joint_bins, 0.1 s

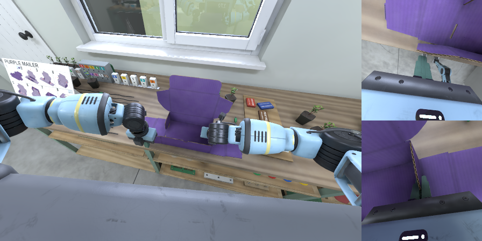R joints 89 31 -98 107 33 -79 95, 508 -123 19, 52 -7 -85, -13 -99 0, 2. L joints 104 43 -108 115 76 -73 68, 409 188 43, 0 1 -100, -12 -99 -1, 0. Torso joints 454. Base. Head 5 52. Camera 158 7 563, 62 5 -78, 9 -100 0

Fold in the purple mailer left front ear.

128 128 128 128 128 128 128 0 127 123 131 114 133 129 119 0 128 128 128 128 128 128
